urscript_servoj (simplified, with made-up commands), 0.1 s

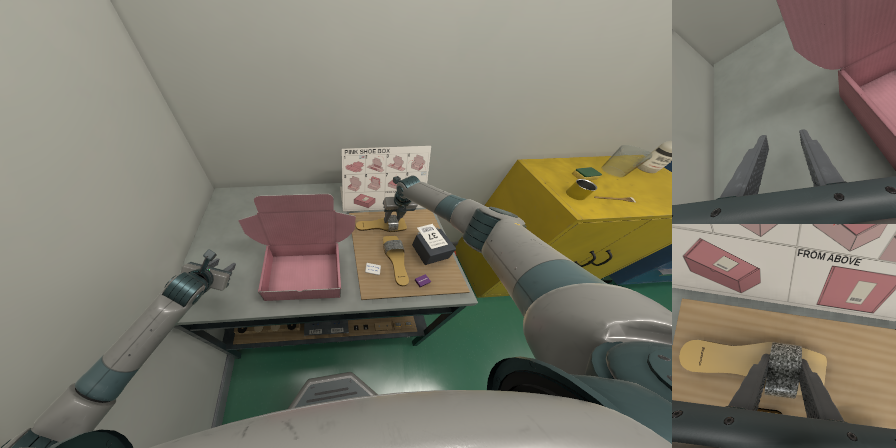R joints 56 29 -71 47 61 -58 24, 774 -364 45, 24 -2 -97, -8 -100 0, 43. L joints 4 40 -26 112 10 -58 18, 597 336 108, 70 1 -72, -27 -92 -28, 49. Torso joints 914. Base. Head -8 50. Camera 132 -10 835, 63 -9 -77, -14 -99 0
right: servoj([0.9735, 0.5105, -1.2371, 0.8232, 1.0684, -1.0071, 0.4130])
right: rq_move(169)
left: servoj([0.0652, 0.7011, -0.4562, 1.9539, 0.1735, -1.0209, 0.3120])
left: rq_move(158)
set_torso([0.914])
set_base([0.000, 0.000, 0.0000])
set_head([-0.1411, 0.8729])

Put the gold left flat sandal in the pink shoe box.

right: servoj([0.9723, 0.5088, -1.2371, 0.8210, 1.0679, -1.0066, 0.4127])
right: rq_move(189)
